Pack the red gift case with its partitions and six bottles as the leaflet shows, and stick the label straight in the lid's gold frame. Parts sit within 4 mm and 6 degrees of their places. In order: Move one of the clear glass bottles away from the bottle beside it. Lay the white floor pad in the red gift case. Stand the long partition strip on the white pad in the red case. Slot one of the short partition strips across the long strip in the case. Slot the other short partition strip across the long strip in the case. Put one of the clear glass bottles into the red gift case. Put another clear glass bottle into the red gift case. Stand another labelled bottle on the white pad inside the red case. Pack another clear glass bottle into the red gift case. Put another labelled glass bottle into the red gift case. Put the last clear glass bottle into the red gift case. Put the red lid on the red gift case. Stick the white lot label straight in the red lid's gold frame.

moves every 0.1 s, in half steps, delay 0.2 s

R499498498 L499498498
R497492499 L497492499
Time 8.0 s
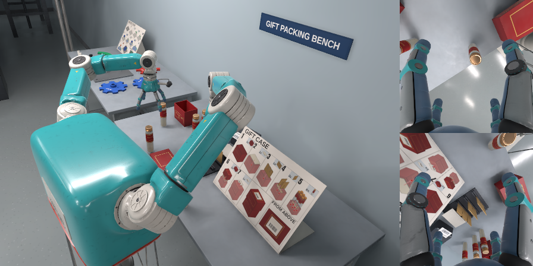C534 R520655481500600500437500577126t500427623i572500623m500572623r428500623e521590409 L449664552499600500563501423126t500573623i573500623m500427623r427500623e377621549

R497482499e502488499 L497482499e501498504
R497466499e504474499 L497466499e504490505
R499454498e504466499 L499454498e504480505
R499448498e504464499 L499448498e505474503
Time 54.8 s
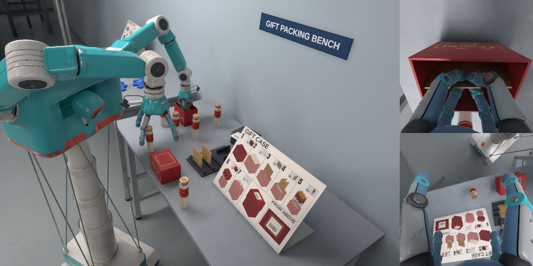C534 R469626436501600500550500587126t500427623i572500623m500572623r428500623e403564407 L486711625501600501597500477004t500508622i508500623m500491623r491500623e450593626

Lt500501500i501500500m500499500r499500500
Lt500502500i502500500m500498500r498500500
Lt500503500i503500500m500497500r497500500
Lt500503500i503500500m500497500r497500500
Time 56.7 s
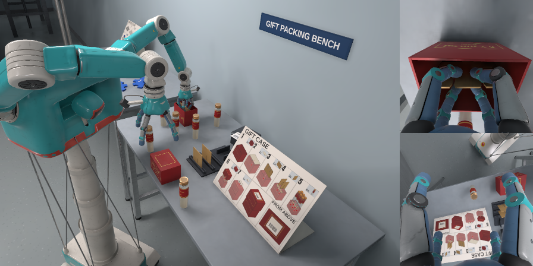C534 R469626436501600500550500587126t500427623i572500623m500572623r428500623e403564407 L486711625501600501597500477021t500517623i518500623m500482623r482500623e450593626

hold
L498498501
hold
L498496501
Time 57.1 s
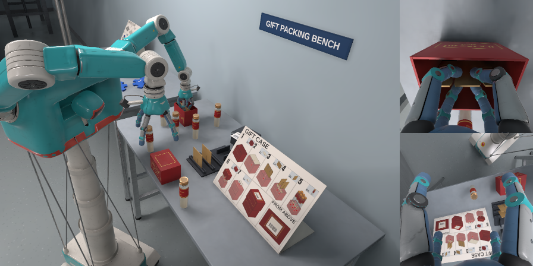C534 R469626436501600500550500587126t500427623i572500623m500572623r428500623e403564407 L486710625501600501597500477021t500517623i518500623m500482623r482500623e450592625

L498482501
L498466501t500502500i501500500m500499500r499500500
L498456501
L499452498
L501442496
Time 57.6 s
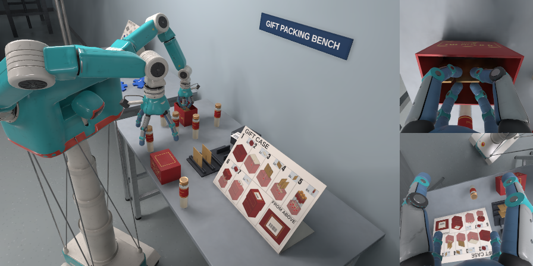C534 R469626436500600500550500587126t500427623i572500623m500572623r428500623e403564407 L486705625501600501597500477023t500518623i518500623m500482623r482500623e449587624

L500430494
L503422484
L505422471
L509434457
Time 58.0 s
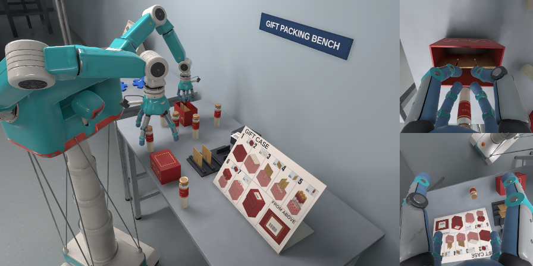C534 R469626437500600500550500587126t500427623i572500623m500572623r428500623e403564407 L486694624501600501597500478024t500519623i519500623m500481623r482500623e447578621

L514448447
L519462435
L521476422
L525490410
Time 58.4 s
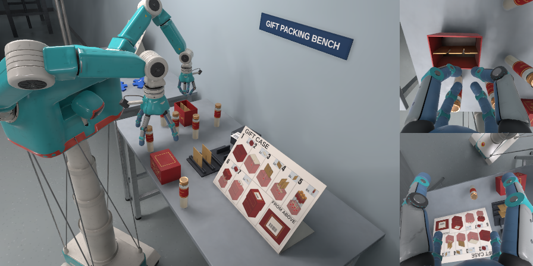C534 R469626436501600500550500587126t500427623i572500623m500572623r428500623e403564407 L489679614501600501597499478024t500519623i519500623m500481623r481500623e443568616

L527502401498502501500
L528510394
L528512394498502501500
L530510398498500501500
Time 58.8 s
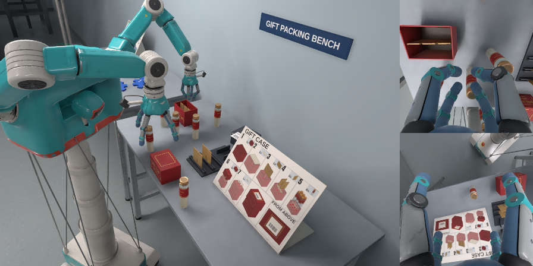C534 R469626436501600500550500587126t500427623i572500623m500572623r428500623e403564407 L493677596501600501597500477024t500519623i519500623m500481623r481500623e447571616

L530508404e538678538
L532508403499498498500e551664500
L531508395
L529510389
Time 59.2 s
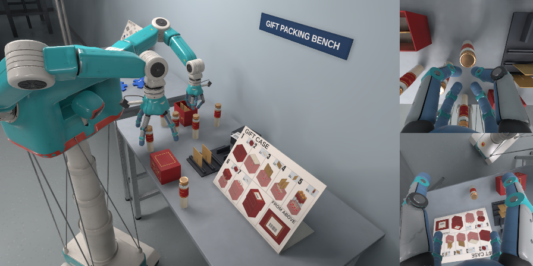C534 R469626437501600500550500587126t500427623i572500623m500572623r428500623e403564407 L500680573500600500597500477024t500519623i519500623m500481623r481500623e455601625

L528510392498500501500e568580425
L528512392e565560416
L530512393
L528516400
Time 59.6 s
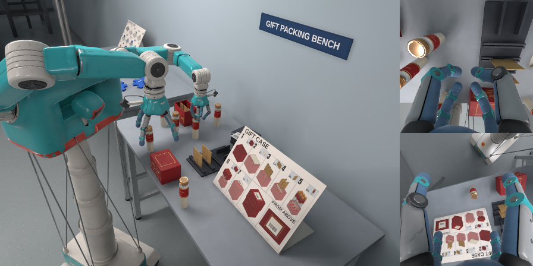C534 R469626436501600500550500587126t500427623i572500623m500572623r428500623e403564407 L507683546500600500597500477024t500519623i519500623m500481623r481500623e473629607

L524526412500502500500
L517538436
L510548459
L504548480
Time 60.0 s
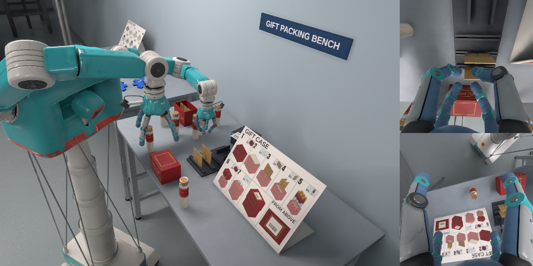C534 R469626436501600500550500587126t500427623i572500623m500572623r428500623e403564407 L513688525500600501597500476024t500519623i519500623m500481623r481500623e481637589

L500538494
L498522501
hold
hold
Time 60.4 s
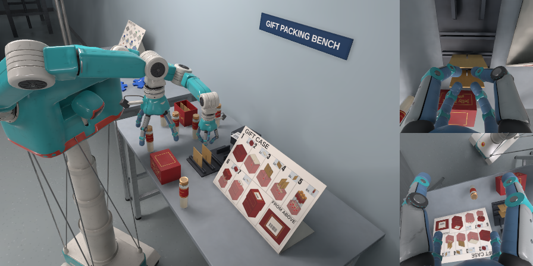C534 R469626436500600500550500587126t500427623i572500623m500572623r428500623e403564407 L514698521500600501597500476024t500519623i519500623m500481623r481500623e481642586

hold
L500512500
L500528500
L500536500
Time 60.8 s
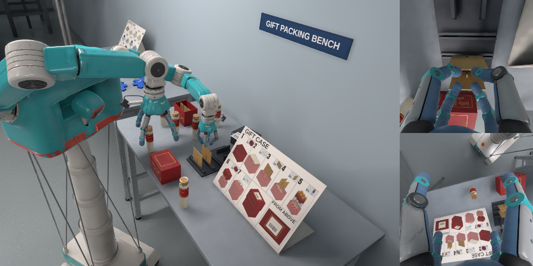C534 R469626436500600500550500587126t500427623i572500623m500572623r428500623e403564407 L514698521500600500597500476024t500519623i519500623m500481623r481500623e481642586

L500536500
L499534503498502501500
L498526501
L498514501
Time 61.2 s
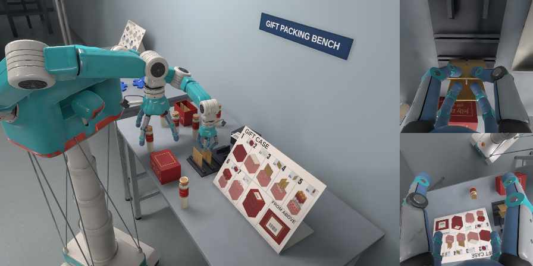C534 R469626436500600500550500587126t500427623i572500623m500572623r428500623e403564407 L514707521500600500597500475024t500519623i519500623m500481623r481500623e479646585

hold
hold
Lt500497500i496500500m500504500r505500500
Lt500496500m500505500
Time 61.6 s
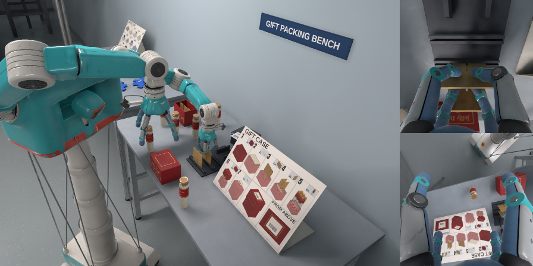C534 R469626436500600500550500587126t500427623i572500623m500572623r428500623e403564407 L514710521500600499597500475024t500519623i519500623m500481623r481500623e479647585

Li495500500m500505500r506500500
Lt500496501i495500500m500505500r506500500
Lt500496501i495500500m500505500r506500500
Lt500495500i495500500m500505500r506500499
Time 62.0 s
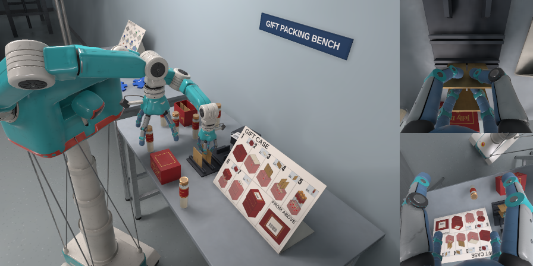C534 R469626436500600500550500587126t500427623i572500623m500572623r428500623e403564407 L514710521500600499597500475016t500515623i515500623m500486623r486500624e479647585

Lt500494500i495500500m500505500r506500500
Lt500494500i494500500m500506500
Lt500500499i499500499m500504499r501500499
Lt500496497i494500496m500506496r507500495
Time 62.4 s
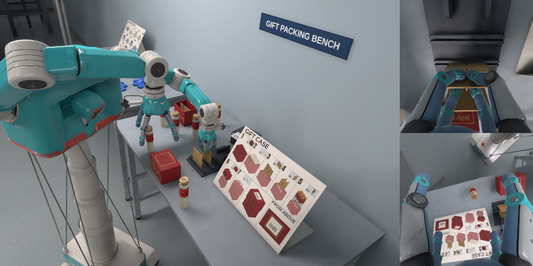C534 R469626436500600500550500587126t500427623i572500623m500572623r428500623e403564407 L514710521500600499597500475006t500510624i510500624m500491624r491500625e479647585

Lt500493496i490500494m500510494r511500493
Li491500495m500509495
Lt500494497
Lr509500495
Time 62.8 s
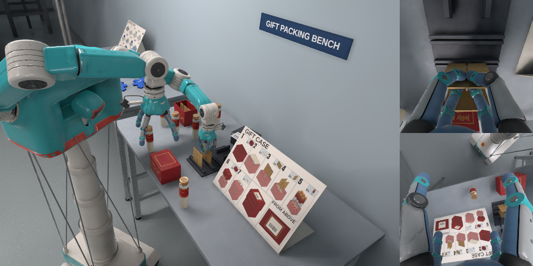C534 R469626436500600500550500587126t500427623i572500623m500572623r428500623e403564407 L514710521500600499597500475004t500509623i509500623m500492623r492500623e479647585

hold
L498494501
L498480501
L500464500
L500456500
